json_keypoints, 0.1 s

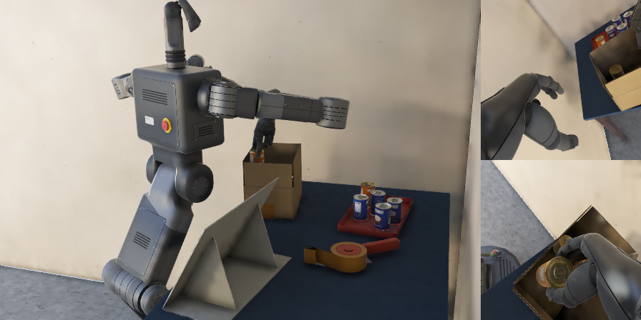R 299 -40 987, -27 -10 -96, 59 77 -24, 47, tips 15 14 124, 24 77 125, 7 77 125, -11 42 56, -22 42 51. L 419 247 1114, 13 -12 -98, -69 70 -18, 75, tips 15 -2 124, 24 -92 125, 6 -91 125, -10 -40 66, -21 -39 59. Base. Camera -1048 -1508 1592, 62 72 -30, 75 -66 -4
{"right": {"points": [331.2, -28.1, 1102.1, 279.1, -65.5, 995.2, 318.7, -13.7, 979.0], "thumb": [15.2, 14.4, 124.4], "index": [24.1, 76.6, 125.4], "middle": [6.6, 76.5, 125.3], "ring": [-10.5, 42.4, 56.1], "little": [-21.9, 41.7, 51.0]}, "left": {"points": [403.5, 261.4, 1231.7, 385.7, 279.8, 1105.3, 451.4, 213.6, 1121.9], "thumb": [14.8, -1.9, 124.2], "index": [23.7, -92.1, 125.1], "middle": [6.4, -91.4, 125.3], "ring": [-9.7, -40.1, 66.5], "little": [-21.4, -39.4, 59.2]}, "base": [0.0, 0.0, 0.000]}

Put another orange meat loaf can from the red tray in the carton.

{"right": {"points": [319.2, -26.3, 1044.4, 271.9, -57.7, 935.5, 302.7, -17.5, 923.0], "thumb": [17.1, 37.7, 119.4], "index": [22.2, 63.8, 123.3], "middle": [6.3, 63.7, 121.9], "ring": [-10.7, 42.7, 55.7], "little": [-21.1, 40.8, 51.8]}, "left": {"points": [403.3, 261.5, 1231.5, 385.5, 280.1, 1105.1, 451.3, 213.6, 1121.7], "thumb": [14.8, -2.1, 124.1], "index": [23.3, -92.2, 124.8], "middle": [6.0, -91.1, 125.2], "ring": [-9.8, -40.1, 66.6], "little": [-21.0, -39.5, 58.9]}}
